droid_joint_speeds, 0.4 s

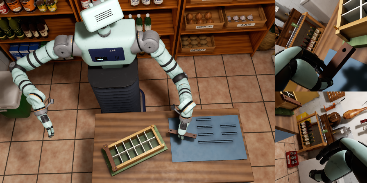R joints 17 72 -8 125 70 -65 25, 475 -320 203, 39 -16 -91, 79 56 24, 24, tips 13 21 105, 18 57 105, 3 57 105. L joints 21 36 12 104 74 -110 21, 487 391 117, -1 14 -99, -95 30 5, 18, tips 13 -21 105, 18 -52 105, 3 -52 105. Torso joints 319. Base. Camera 910 188 1487, -45 -2 -89, 4 100 -4

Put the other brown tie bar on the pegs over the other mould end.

[0.00, 0.00, 0.00, 0.00, 0.00, 0.00, 0.00, 0.70, 0.000, 0.000, 0.000, 0.000, 0.000, 0.000, 0.000, 0.000, 0.000, 0.26, 0.08, -0.21, -0.04, 0.54, -0.33, -0.20, 0.96, 0.000, 0.000, 0.000, 0.000, 0.000, 0.000, 0.000, 0.000, 0.000, -0.001, 0.000, 0.000, 0.000]
